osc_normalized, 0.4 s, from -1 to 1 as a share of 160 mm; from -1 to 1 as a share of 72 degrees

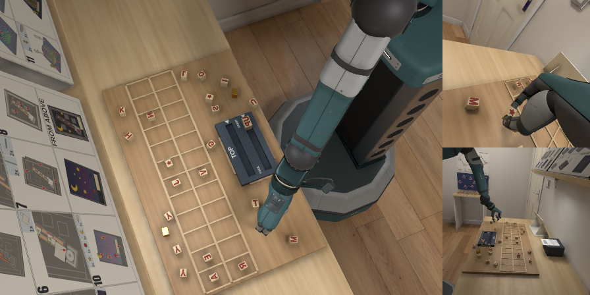R 514 324 75, -1 3 -100, 86 52 0, 8, tips 16 29 124, 16 61 125, 6 44 71. Base. Camera 753 526 1206, -17 -35 -92, -92 38 2

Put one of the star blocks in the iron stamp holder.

[-0.147, -0.572, 0.074, 0.007, 0.005, -0.125, 1.00, 0.000, 0.000, 0.000, 0.000, 0.000, 0.000, 0.000, 0.000, 0.000, 0.000, 0.000, 0.000]
